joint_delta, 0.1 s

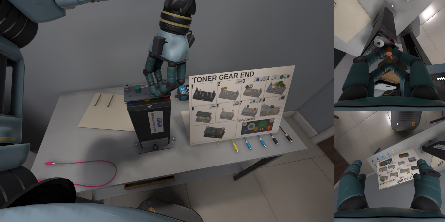R joints 158 49 -116 94 -45 115 135, 362 -251 495, 0 0 -100, 0 100 0, 112, tips 19 -66 131, 19 66 131, -19 66 131, -19 -66 131. L joints 123 26 -102 94 -48 106 -48, 380 99 341, -29 14 -95, -42 -91 0, 7, tips 19 11 131, 19 -13 131, -19 -5 130, -19 6 130. Torso joints 623. Base. Camera 125 18 596, 59 15 -79, 25 -97 0

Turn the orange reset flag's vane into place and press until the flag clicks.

L504511491501521480586493t500495498i498507497m500505498r500495498 B500500500
